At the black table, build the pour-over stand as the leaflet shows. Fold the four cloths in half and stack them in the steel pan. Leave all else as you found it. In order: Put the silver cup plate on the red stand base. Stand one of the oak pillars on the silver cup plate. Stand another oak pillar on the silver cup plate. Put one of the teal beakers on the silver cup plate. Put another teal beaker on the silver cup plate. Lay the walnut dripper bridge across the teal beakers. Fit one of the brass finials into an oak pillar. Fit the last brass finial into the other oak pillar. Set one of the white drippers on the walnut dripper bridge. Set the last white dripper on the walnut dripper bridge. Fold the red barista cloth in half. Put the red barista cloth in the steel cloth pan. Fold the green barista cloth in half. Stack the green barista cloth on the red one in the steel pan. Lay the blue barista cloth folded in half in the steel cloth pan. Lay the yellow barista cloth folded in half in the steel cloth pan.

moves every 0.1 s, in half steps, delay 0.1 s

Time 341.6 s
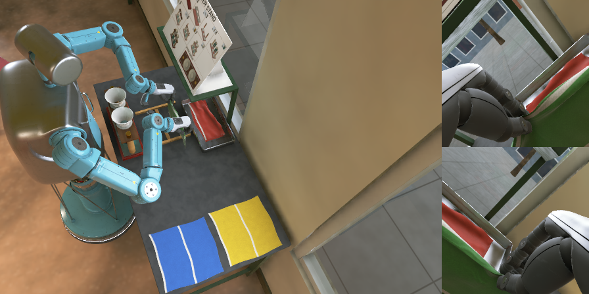C560 R497836458524597509589474538000t514528624i520541622m505540622e463811371 L477836500524596510411526462000t516462625i522450626m504454625e407787549

B488445499
B487441499
L502500499 B486438499
B485436499
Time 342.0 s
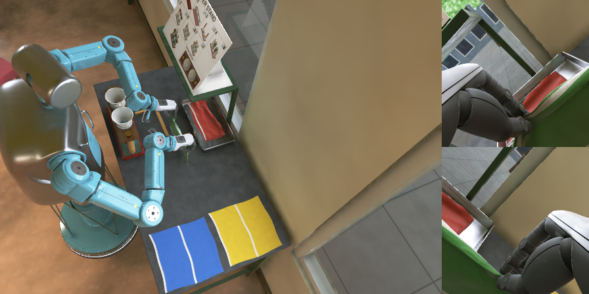C560 R502836434524597510589474537000t514528624i520541622m505540622e467811347 L481836476524596510411526463000t516462625i522450626m504454625e411787525

B486436499
B486439499
B487444499
B489450499
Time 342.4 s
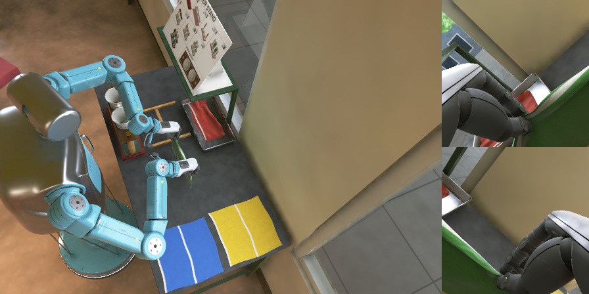C560 R507836405524597510589474537000t514528624i520541622m505540622e472811319 L487836447524596510411526463000t516462625i522450626m504454625e417787497

B491458500
B493467500
R499500503500500500500 B495477500
B497488500
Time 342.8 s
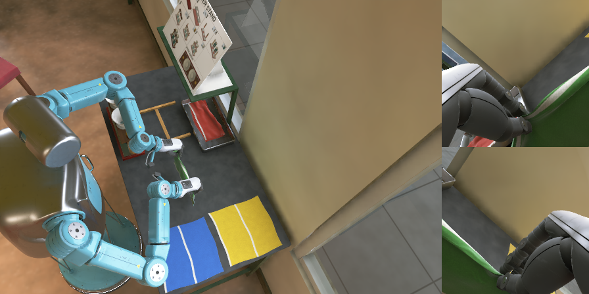C560 R511836384524597510589474537000t514528624i520541622m505540622e475811297 L491836426524596510411526463000t516462625i522450626m504454625e421787475

hold
hold
hold
R502500499
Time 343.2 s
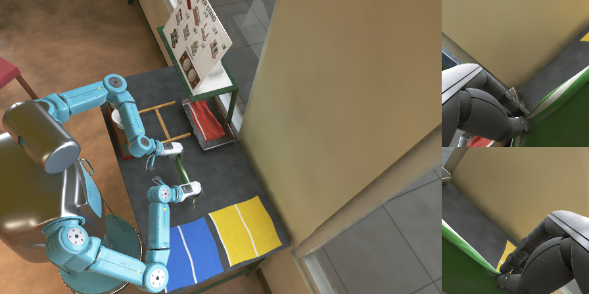C560 R510836383524597510589474537000t514528624i520541622m505540622e475811296 L491836425524596510411526463000t516462625i522450626m504454625e421787475

hold
hold
hold
hold
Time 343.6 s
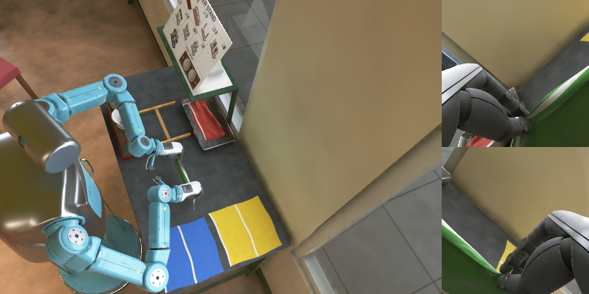C560 R511836383524597510589474537000t514528624i520541622m505540622e475811296 L491836425524596510411526463000t516462625i522450626m504454625e421787475

hold
hold
hold
hold
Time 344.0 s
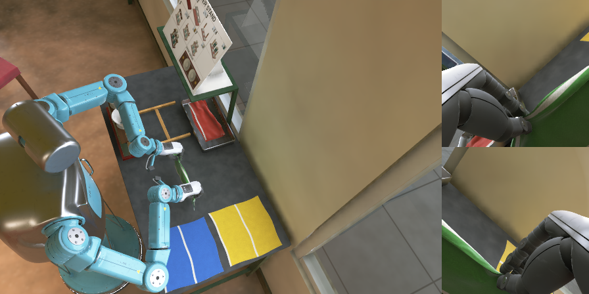C560 R511836383524597510589474537000t514528624i520541622m505540622e475811296 L491836425524596510411526463000t516462625i522450626m504454625e421787474

hold
hold
hold
R500502500499500503500 L500504500499500503500
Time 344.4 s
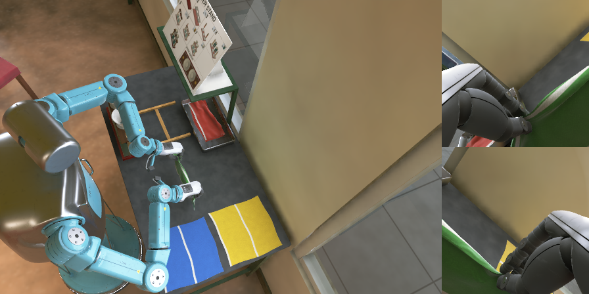C560 R511836383524597510589474537000t514528624i520541622m505540622e475811296 L491836425524596510411526463000t516462625i522450626m504454625e421787474

R503502501498500507500 L502510499498500507500
R503502503497500509500 L504516501495500510500
R505504503495498512500 L505520503494498513500
R508504504494498513500 L505522503494498513500
